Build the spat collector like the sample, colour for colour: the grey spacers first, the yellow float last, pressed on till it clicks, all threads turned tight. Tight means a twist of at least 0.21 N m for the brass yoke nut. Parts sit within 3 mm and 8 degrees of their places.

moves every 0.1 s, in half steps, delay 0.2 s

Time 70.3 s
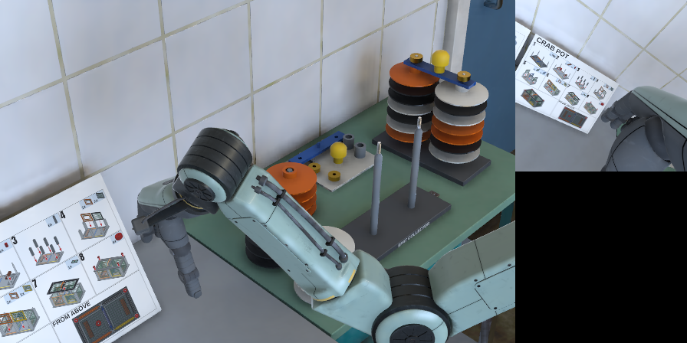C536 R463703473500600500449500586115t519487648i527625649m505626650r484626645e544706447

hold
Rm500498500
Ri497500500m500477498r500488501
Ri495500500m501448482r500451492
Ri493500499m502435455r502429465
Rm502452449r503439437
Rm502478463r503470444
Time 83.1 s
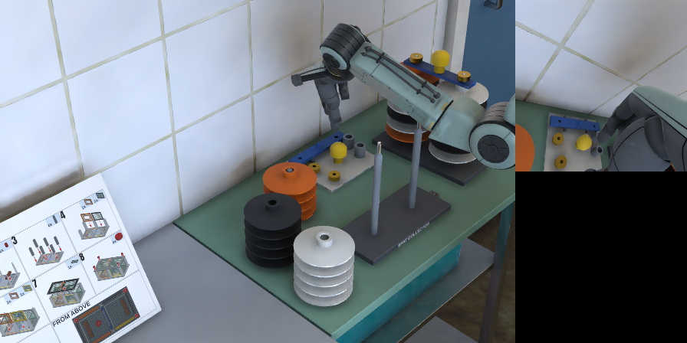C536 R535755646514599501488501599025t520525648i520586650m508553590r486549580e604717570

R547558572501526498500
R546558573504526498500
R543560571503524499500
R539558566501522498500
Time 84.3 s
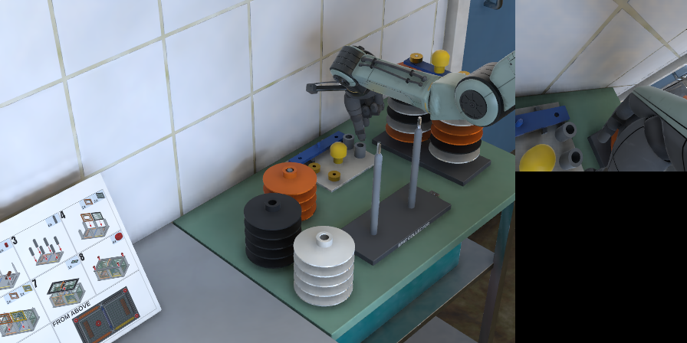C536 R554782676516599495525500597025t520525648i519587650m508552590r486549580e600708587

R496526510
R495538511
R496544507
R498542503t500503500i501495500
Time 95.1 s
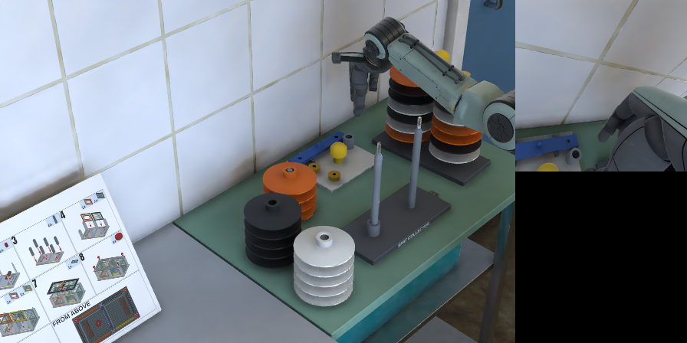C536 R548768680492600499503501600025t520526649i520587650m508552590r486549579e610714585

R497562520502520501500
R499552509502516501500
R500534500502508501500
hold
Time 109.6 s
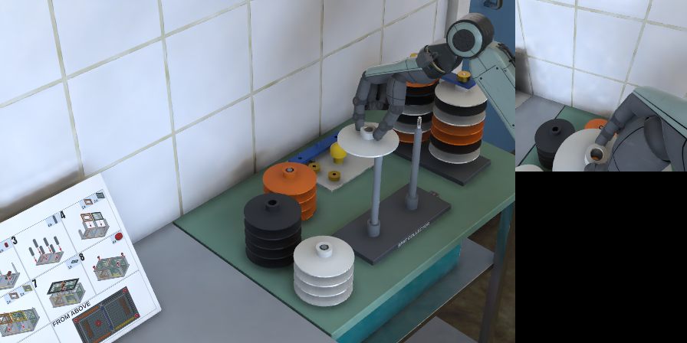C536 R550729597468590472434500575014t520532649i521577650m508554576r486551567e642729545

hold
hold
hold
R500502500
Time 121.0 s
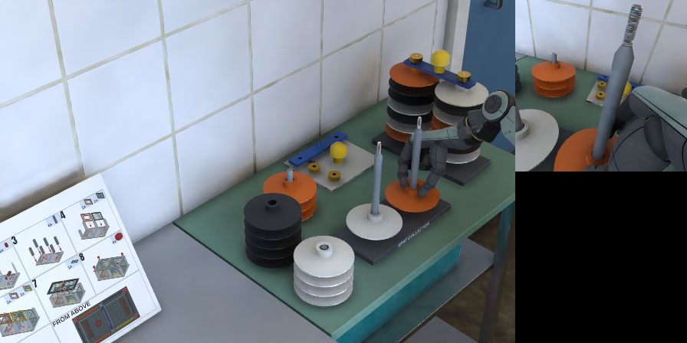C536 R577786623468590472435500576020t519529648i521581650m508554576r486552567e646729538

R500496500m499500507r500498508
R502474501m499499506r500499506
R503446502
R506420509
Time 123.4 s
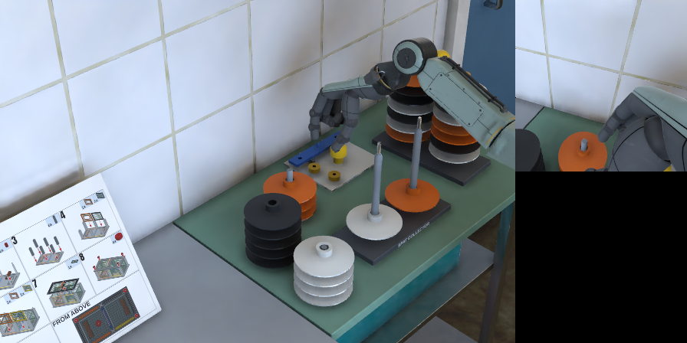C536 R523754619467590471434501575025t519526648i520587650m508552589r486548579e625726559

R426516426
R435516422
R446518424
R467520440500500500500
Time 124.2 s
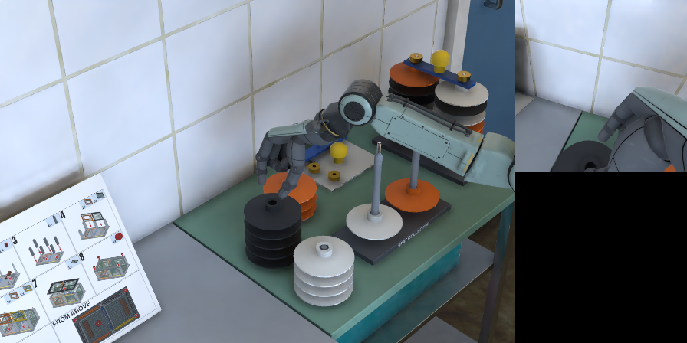C536 R499761591468591472435500576025t519526648i520587650m508552589r486548579e618725553

R500500500
R500504500
R500518500
R499530502t500501500i499498500
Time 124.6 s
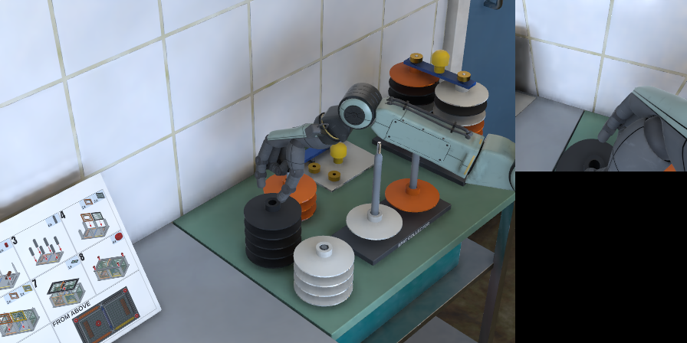C536 R499762591468590472435500576025t519526648i520587650m508552589r486548579e619726553

R499534502t500504500i500495500
R500528500
R503518499t500504500i501495500
R500508500t500503500i500495500
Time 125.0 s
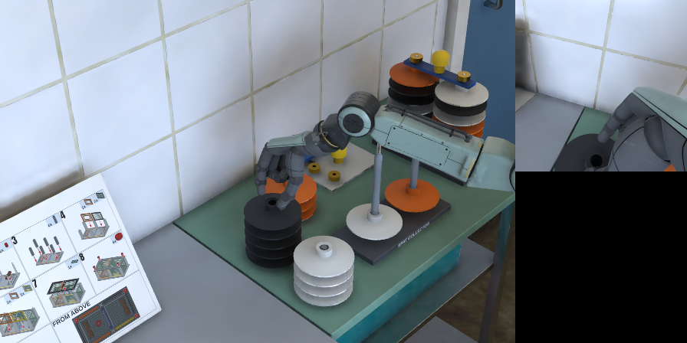C536 R499768591468590472435500576022t519528648i520585650m508552589r486548579e619726553

Rt500503500i500495500
Rt500503500i500495500
Rt500500501i500499500
Rt501503500i501495499
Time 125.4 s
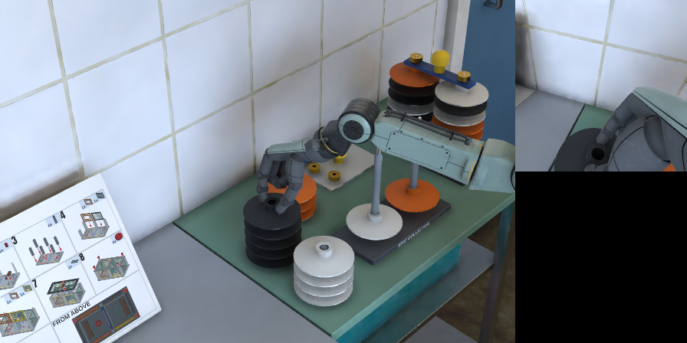C536 R499770591468590472435500576016t519531649i520579650m508552589r486548579e619726553

R502496501t501508498i502491497m500500497r500501497
R503480499t501513496i502487496m500500496r500500496
R506462501
R518442504t501513497i501488497m500500496r500500497
R535426508m500500496r500500497
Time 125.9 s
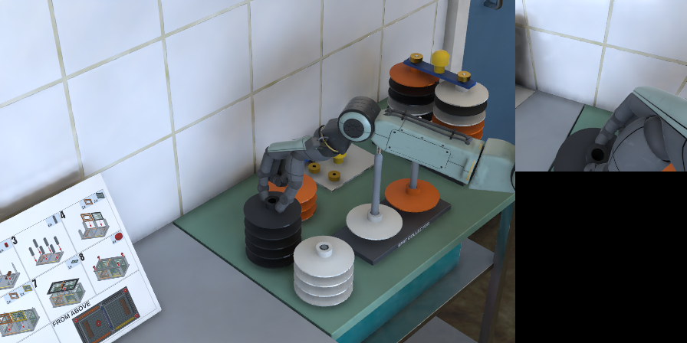C536 R499767591468590472435500576014t520532648i521577650m508552586r486549576e619726553

R549418509r500500497
R560418509m500500496r500501497
R566420511m500500496r500501497
R570424513
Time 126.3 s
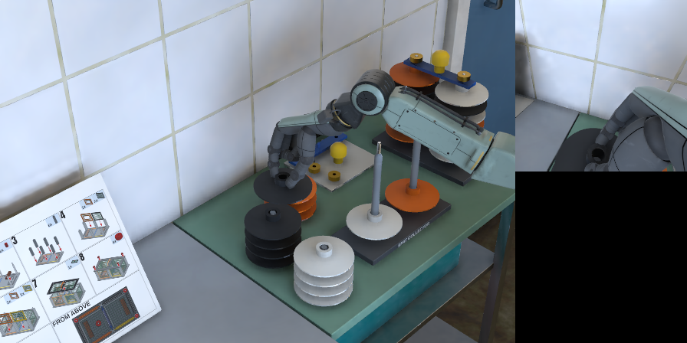C536 R508750593467590473435500576014t519532648i521577650m508552582r486548573e624727552

R576430514m500500497r500501497
R582436516
R588450517m500501498r500501498
R594464518
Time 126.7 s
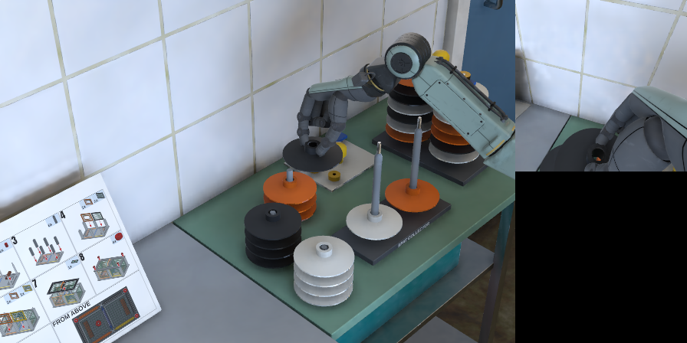C536 R524734596467590473435499576014t519532648i521578650m508553578r486550569e630728552

R597484518m500501499r500502499
R593502517
R570520513
R543530506
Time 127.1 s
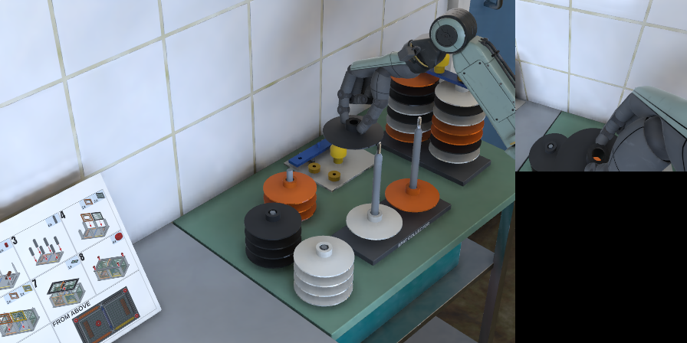C536 R545727600467590473435499576014t519532648i521578650m508554576r486551568e639729548

R520522503
R506508501
hold
hold
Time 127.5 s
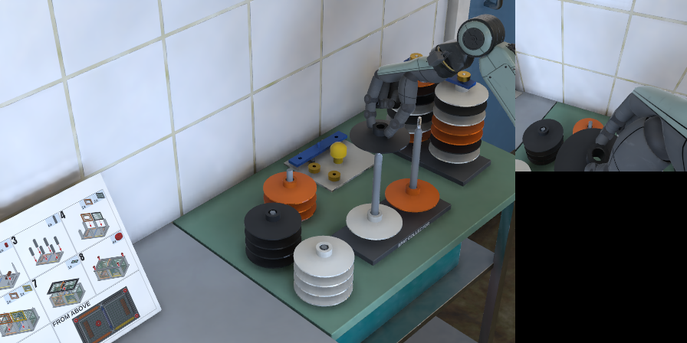C536 R553732601467590472435500576014t519532648i521578650m508554576r486552567e643729544

R498514499
R498528499
R498536499
R500538500
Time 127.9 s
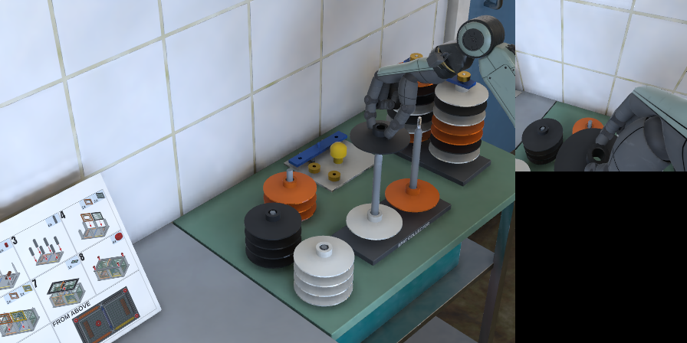C536 R553734601468590472435500576014t519532648i521578650m508554576r486552567e644729542

R501544498
R500550500
R500568500
R500584500
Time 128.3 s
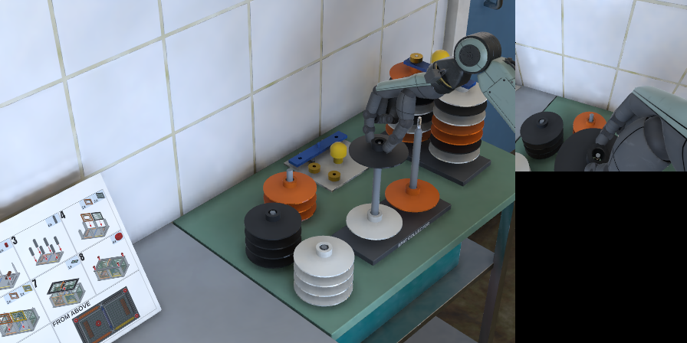C536 R553743601468590472435500576014t519532648i521578650m508554576r486552567e648729539

R501592498
R500592500
R502590501
R502580501
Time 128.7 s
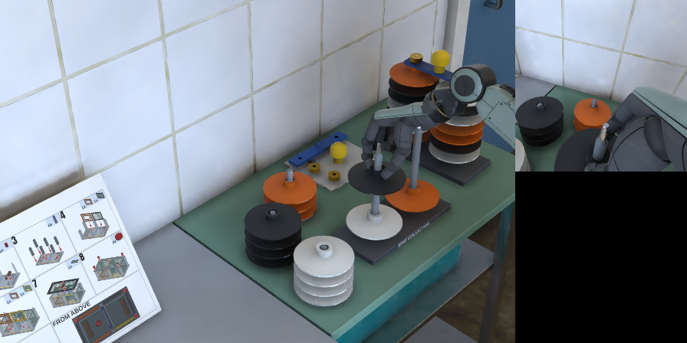C536 R553762601468590472435501576014t519532648i521578650m508554576r486552567e652729534

R500560500
R501540498t501509498i501491498
R501520498t500503499i500497499
R500508500t500499500i500501500
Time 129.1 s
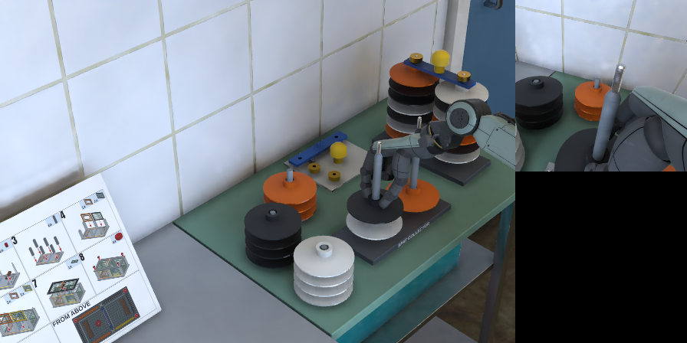C536 R553778601468590472435500576014t519532648i521578650m508554576r486552567e653729533

hold
Rt500499500i500501500
Rt500499500
Rt500497500i499503500
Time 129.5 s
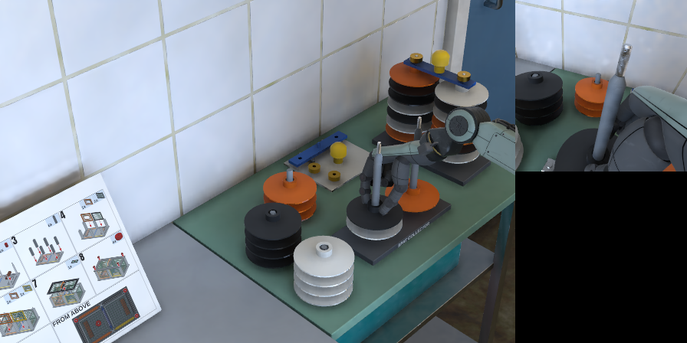C536 R553780601468590472435500576018t519530648i520580650m508554576r486552567e653729533

Rt500494500i499507500m500499504r500498503
Rt500495500m500498508r500497507
Rt500498500m500498509r500497508
R500496500m500500507r500498508
R500476500m500500503r500499506
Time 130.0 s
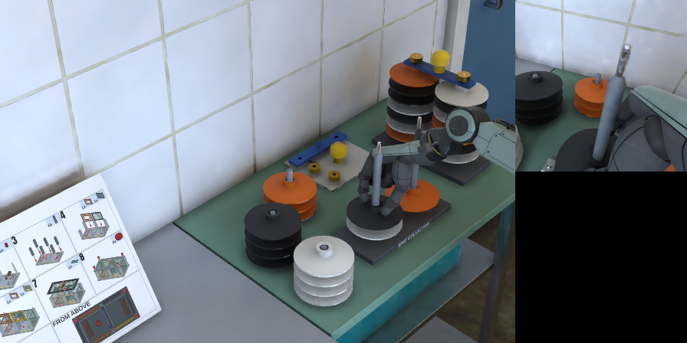C536 R553780601468590472435500576025t519525648i519586650m508552583r486549573e653729533

R502450501m500500503
R505426503m500500503
R507410507
R510404514m500501502
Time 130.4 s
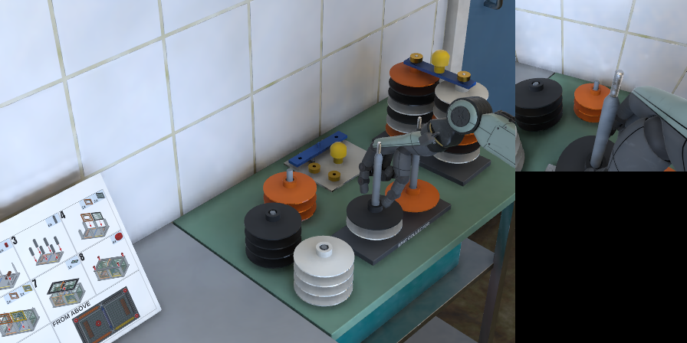C536 R554770601468590472435500576024t519526648i519587650m508551587r486548579e652729533

R514404518
R516408519
R516416517
R506434506497500501500
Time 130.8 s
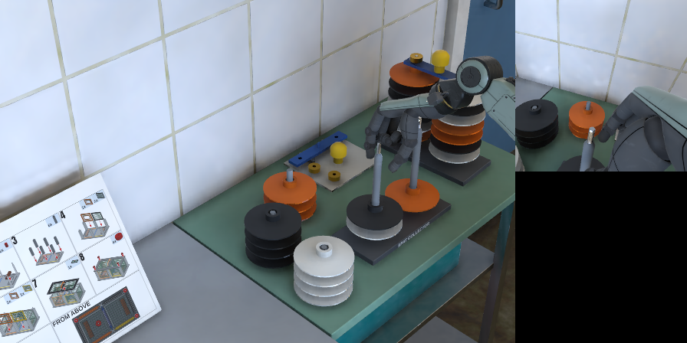C536 R557749604467591473435500576025t519526648i519587650m508552589r486548579e648729537

R492454490
R474474470500498500500
R457490452
R445502437
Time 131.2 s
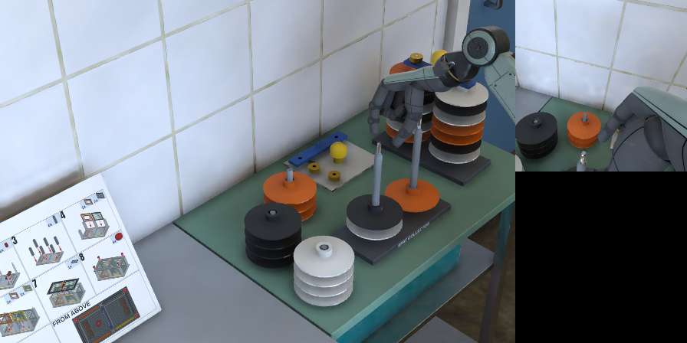C536 R555738602467590472435500576025t519526648i519587650m508552589r486548579e646729541

R438512429
R437522428
R438528429
R441534428
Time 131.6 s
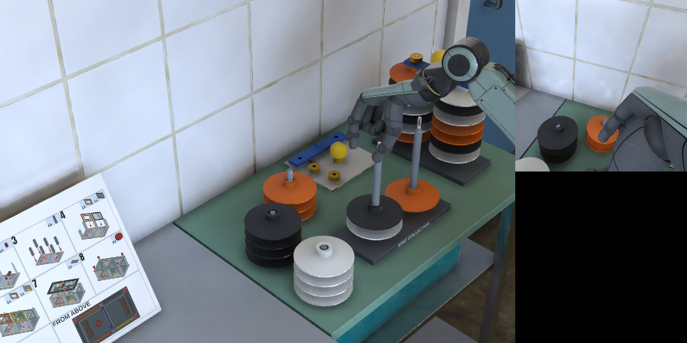C536 R542740587468590472435500576025t519526648i519587650m508552589r486548579e647729541

R444540428
R448550432
R455560439
R468570449500500500500
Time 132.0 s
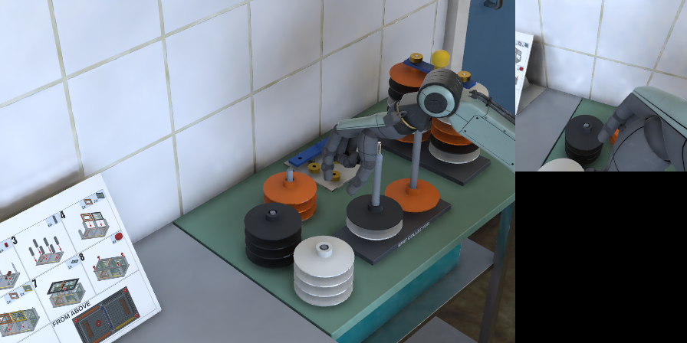C536 R529749571468591472435500576025t519526648i519587650m508552589r486548579e647729542

R480576464
R493568481
R500552493
R503530499
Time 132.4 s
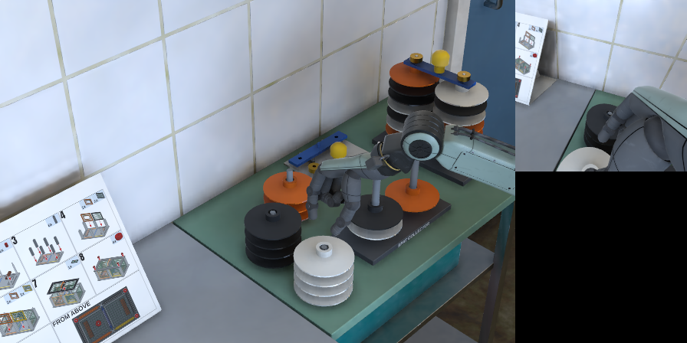C536 R524764563468591472435500576025t519526648i519587650m508552589r486548579e648729542

hold
hold
hold
R499518502
R499534502i500498500
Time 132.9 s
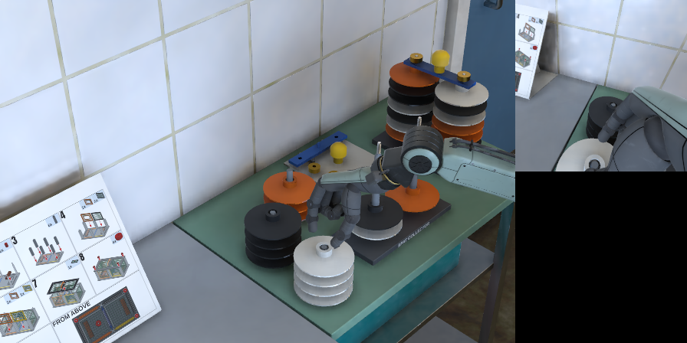C536 R524768563468591472435500576025t519526648i519587650m508552589r486548579e649729541

R499534502t500504500i500495500
R500528500
R500518500i500495500
R500508500t500503500i501495500
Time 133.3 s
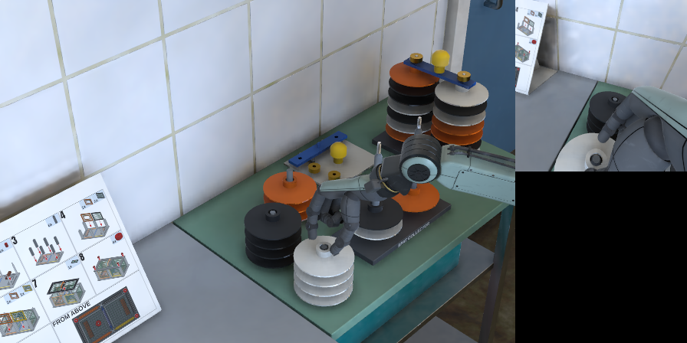C536 R524774563468591472435500576022t519527648i520584650m508552589r486548579e649729541

Rt500503500i501495500
Ri501495500
Rt500499500i500499500
Rt500503500i500495499
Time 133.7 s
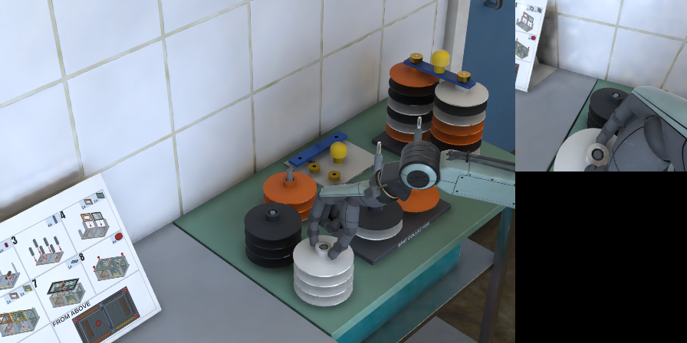C536 R524776563468591472435500576016t519531648i521580650m508552589r486548579e649729541

R500496500t501509498i501491497m500500496r500500497
R500474500t501513497i501488496r500500496
R502450501
R506428506t501513497i502488497m500500496r500500497
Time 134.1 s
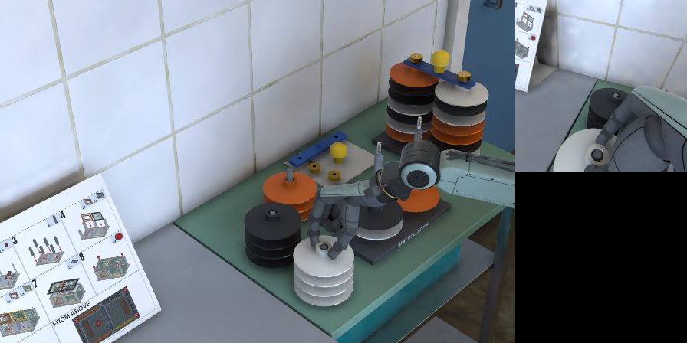C536 R524775563468591472435500576015t519531648i521577650m508552587r486548578e649729541

R513416513m500500496r500500497
R524412526r500500497
R532414536m500500496r500501497
R539418543r500501497
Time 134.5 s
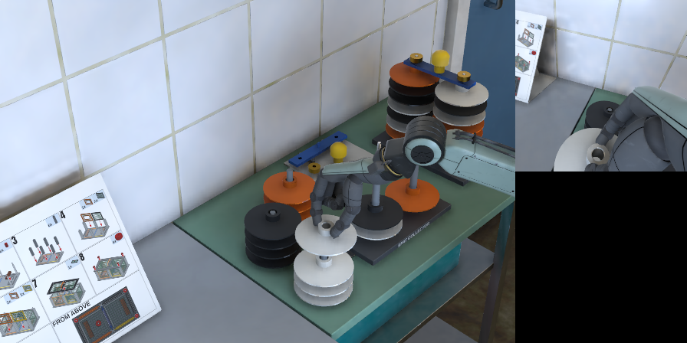C536 R526759565468590472435500576014t519532648i521577650m508553582r486548574e649729541

R543422548
R547426553m500500497r500501497
R550430557
R551436562
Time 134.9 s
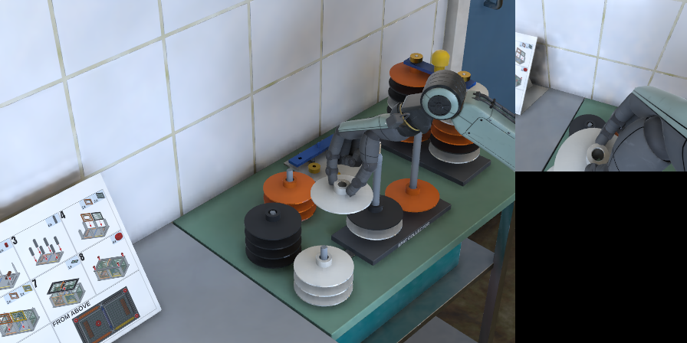C536 R535741575467590472435500576014t519532648i521577650m508553579r486549570e647729541

R552442565m500501498r500502499
R556452570
R560464575
R562478578
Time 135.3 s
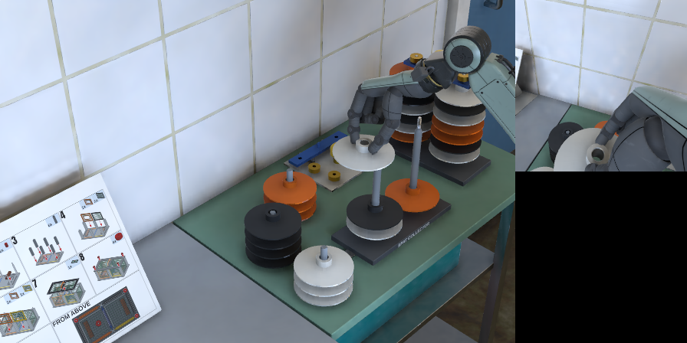C536 R547727588467590472435500576014t519532648i521577650m508553576r486551568e642729544

R564494579
R565508580
R566518576
R563526572
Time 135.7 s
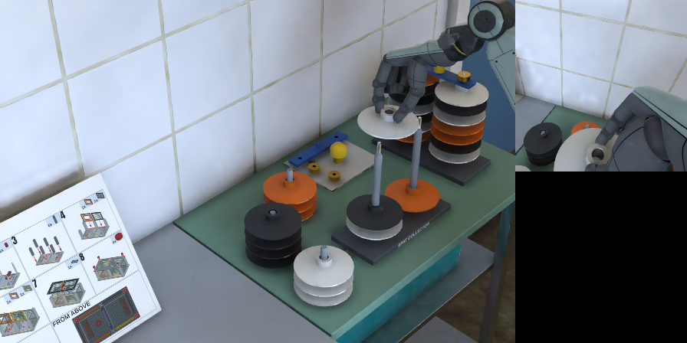C536 R561723606467590472435500576015t519532648i521577650m508554575r486552568e640729549

R560530566
R546530547
R529526530
R513516513
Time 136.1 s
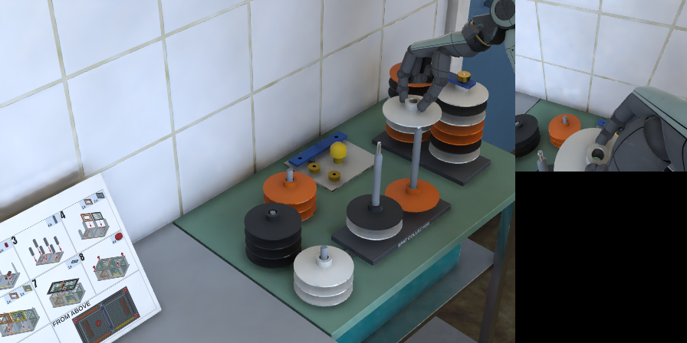C536 R574729621467590472435500576015t519532648i521577650m508554575r486552568e641729551

hold
R500500500
hold
R500502500
